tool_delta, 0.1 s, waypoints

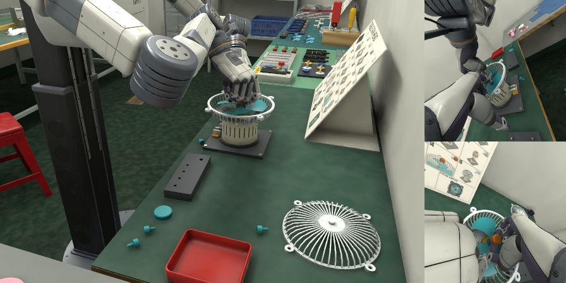R 74 349 838, 1 100 -1, 78 -1 -62, 9, tips 18 30 107, 18 63 108, 6 45 63, -10 43 55, -22 42 51. L 51 361 930, -1 96 -28, 2 28 96, 65, tips 15 6 125, 16 -105 123, 6 -43 74, -10 -41 66, -21 -39 60. Base. Camera 459, 0 48 88, 100 0 0

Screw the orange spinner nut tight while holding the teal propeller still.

R501502501500500500499t500499500i500501500m500499500r500500500l500500500 L499502505498500499496t500500500i499508503m501499501r500500499l500500500 B500500500
